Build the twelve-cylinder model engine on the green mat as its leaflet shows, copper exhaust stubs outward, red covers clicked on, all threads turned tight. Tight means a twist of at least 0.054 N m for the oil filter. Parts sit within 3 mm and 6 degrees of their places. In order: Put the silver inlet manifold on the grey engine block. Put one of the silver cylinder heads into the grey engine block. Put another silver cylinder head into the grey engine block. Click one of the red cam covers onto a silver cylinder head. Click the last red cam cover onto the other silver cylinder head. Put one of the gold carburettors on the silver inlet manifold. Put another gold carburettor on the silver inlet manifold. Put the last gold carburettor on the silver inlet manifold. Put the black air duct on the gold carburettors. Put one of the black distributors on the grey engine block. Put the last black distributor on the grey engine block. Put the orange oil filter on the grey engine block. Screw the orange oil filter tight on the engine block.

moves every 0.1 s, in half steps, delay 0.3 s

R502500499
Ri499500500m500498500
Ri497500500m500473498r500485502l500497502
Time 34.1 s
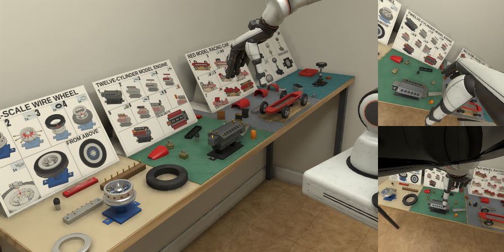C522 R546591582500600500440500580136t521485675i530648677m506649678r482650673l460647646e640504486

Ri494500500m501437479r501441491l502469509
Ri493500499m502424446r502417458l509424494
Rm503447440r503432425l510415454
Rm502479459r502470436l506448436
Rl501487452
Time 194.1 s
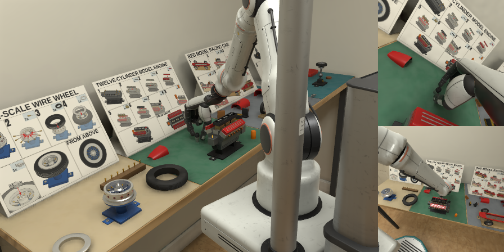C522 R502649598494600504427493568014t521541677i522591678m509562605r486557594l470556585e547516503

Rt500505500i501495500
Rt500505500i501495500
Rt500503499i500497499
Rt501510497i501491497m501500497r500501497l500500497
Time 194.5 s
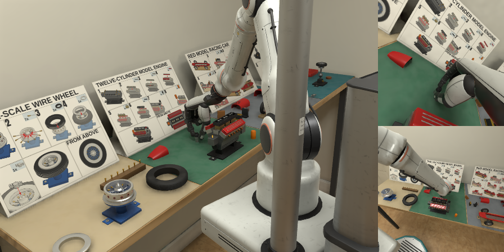C522 R502649598494600504427493568006t522548677i523587678m508562605r486557594l470556585e547516503

Rt502517494i502485494m501500495r500500496l501500496
Rt502519493i502483494r500500496
Rt502519493i502483494m500500495r500500496l501501496
Rt502519494m500500496r500500496
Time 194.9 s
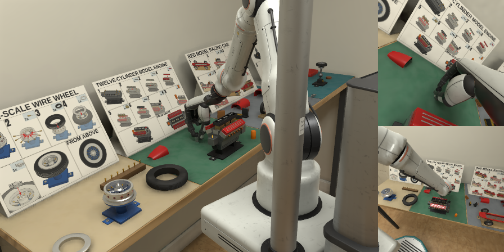C522 R502649598494600504427493568003t521549677i523584678m508562605r486557593l470556584e547516503

Rm500500496r500500496l501501497
Rm500500496r499501496l500501497
hold
R501494497m500500496r500501496l500501497
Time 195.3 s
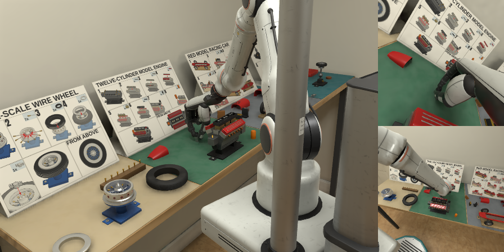C522 R502649598494600504427493568001t521550676i523584677m509562598r486557587l470557579e547516503

R504474498500498500500m500500496r500501496l500501497
R505448497500496500500
R515424495500492500500m500501497r499502498l500501498
R529412491500488500500
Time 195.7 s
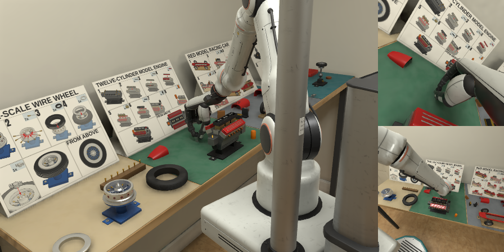C522 R502649598494600504427493568001t521550676i523584677m509562594r486558583l470558575e547516503

R543410489498488501500
R553416487497488499500r500502499
R563424484497486499500
R570430481497486499500
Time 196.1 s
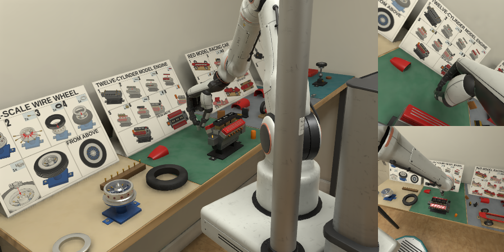C522 R505634597494600505423492563002t521550676i523584677m509563590r486560580l469559572e550511495

R579438479497486499500
R584448477497486499500
R590468476496486500500
R590494476496486500500
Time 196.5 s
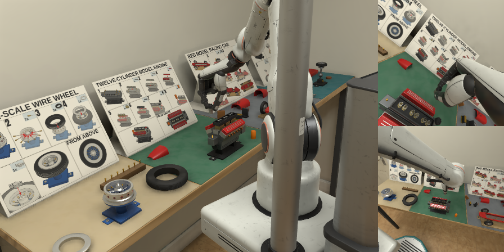C522 R518617594493600505417492555002t521550676i523584677m509564590r486561579l469559572e554507486

R575532481497486499500
R553560487497488499500
R528564494497490499500
R510552498497494499500
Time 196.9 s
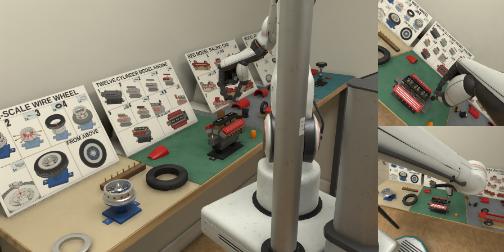C522 R537610589492600504412491547002t521550676i523584677m509564590r486561579l469559572e559506482

R501528497
hold
R501498497
hold
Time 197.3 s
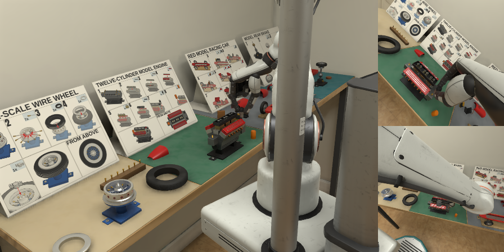C522 R544621587492600503409491540002t521550676i523584677m509564590r486561579l469559572e562509490

hold
R499504498
R499508498
R500510500
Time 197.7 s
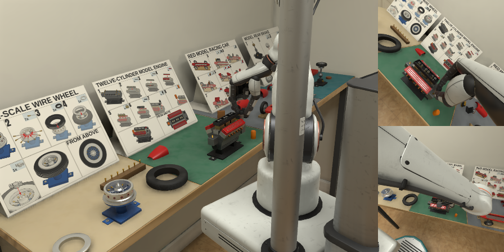C522 R544623587492600502409492540002t521550676i523584677m509564590r486561579l469559572e562509490

R500508500
hold
R501502497
hold
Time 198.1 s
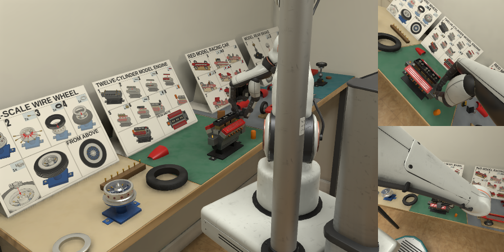C522 R544625587492600502409492540002t521550676i523584677m509564590r486561579l469559572e562510491

R497500499
R497498497
R500498496
hold
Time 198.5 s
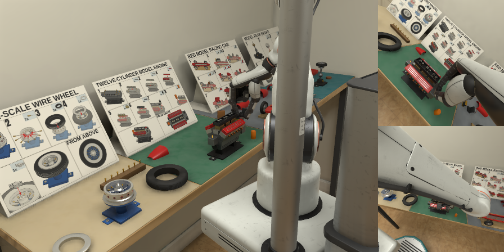C522 R544626587492600502409492540002t521550676i523584677m509564590r486561579l469559572e563510492

R504500498
R502502499
R500502500
R499506498
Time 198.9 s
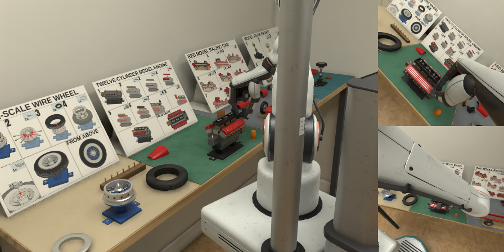C522 R544626587492600502409492540002t521550676i523584677m509564590r486561579l469559572e563510492

R499508498
R499510498
R499508498
R499504498
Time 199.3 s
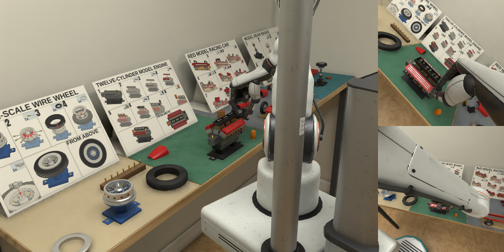C522 R544627587492600502409492540002t521550676i523584677m509564590r486561579l469559572e563510492

hold
hold
R499504498t501510497i501491497
Rt500501500i500499500
Rt500499500i500501500
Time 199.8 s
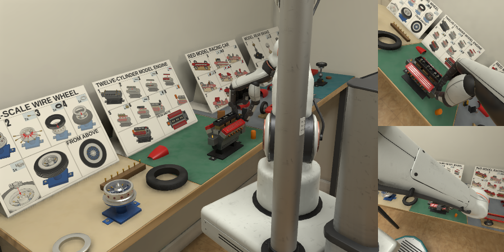C522 R544628587492600502409492540002t521550676i522584677m509564590r486561579l469559572e563510493

R499502498t500499500i500502500
R500498500t500498500i500502500
R502492499t501498500i500502500
R501480497t500498500i499502500
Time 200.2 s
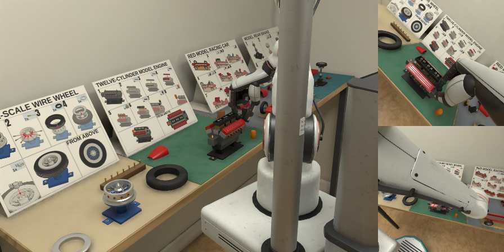C522 R544629587492600502409492540005t521548677i522585678m509564590r486561579l469559572e563510493

R499466498t500497500m500500502r500499501l500499501
R499446498m500500503r500498505l501498504
R499438498m500498510l501498504
R499454498m500500507r500498509l501498508
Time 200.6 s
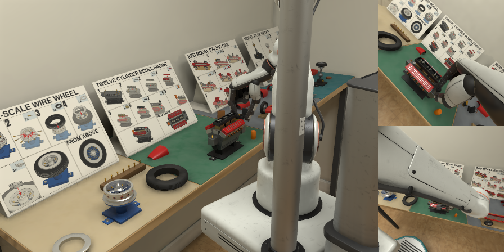C522 R544627587492600502409492540008t521546677i522587678m509564590r486561579l469559572e563510492

Ri500501500m500500504r500498507
Rm499500503r500499507
Rm499500503r500500503l500500502
Rm500500503r500500503l500500502
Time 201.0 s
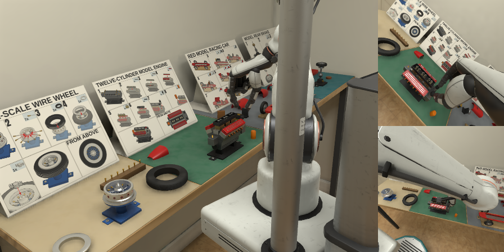C522 R544616587492600503409492540010t521544677i522589678m509562598r486558588l469556579e562508487

Ri500499500m500500503l501500502
R510504507500498500500t500494500i499505500m500500503l501500502
R523512520499498498500t500489500i499509500m500500503
R537524533498496496500m500500503
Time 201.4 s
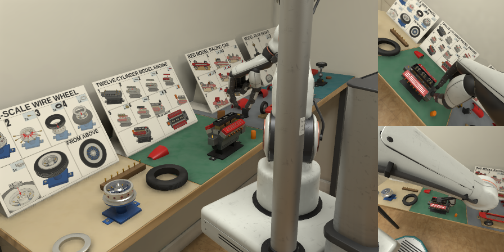C522 R544616587492600502409492540011t521544677i522590678m509562601r486557593l469556583e562508487

R547540545500496496500i500505500
R546556543501496497500
R536568534501494497500l500499500
R523568522502496495500
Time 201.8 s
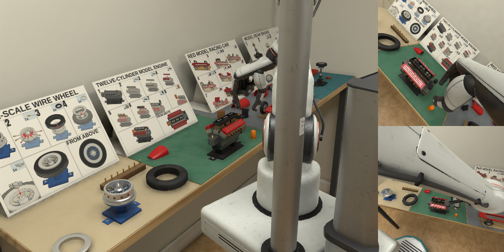C522 R550620593494600501408494538025t521534677i521598678m509562605r486557594l470556584e564511493

R511560510502498495500
R503538501
R499516498
hold
